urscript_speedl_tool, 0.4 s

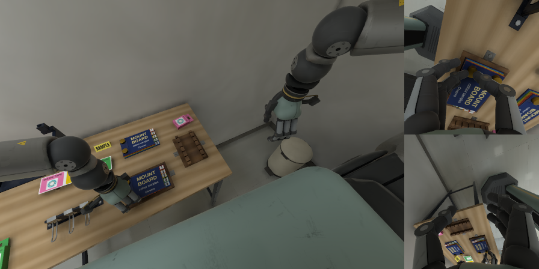R 245 427 327, 0 100 0, 20 0 -98, 60, tips 0 -39 145, 23 38 146, 0 38 146, -23 38 146. L -279 603 138, -1 100 0, -72 0 70, 7, tips 0 11 142, 23 -29 147, 0 -13 146, -23 -29 146. Base. Head -22 55. Camera 657, 0 82 57, 100 0 0

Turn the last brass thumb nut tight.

speedl(in_tool([0.000, 0.001, 0.000, 0.00, 0.00, 0.00]), a=5) # right
rq_move(133) # right
set_thumb([0.000, 0.000, 0.000]) # right
set_index([0.000, 0.000, 0.000]) # right
set_middle([0.000, 0.000, 0.000]) # right
set_ring([0.000, 0.000, 0.000]) # right
speedl(in_tool([-0.001, 0.000, 0.022, 0.01, -0.01, 0.38]), a=5) # left
rq_move(242) # left
set_thumb([0.000, 0.000, 0.000]) # left
set_index([0.000, 0.000, 0.000]) # left
set_middle([0.000, 0.000, 0.000]) # left
set_ring([0.000, 0.000, 0.000]) # left
set_base([0.000, 0.000, 0.000])
set_head([0.00, 0.00])
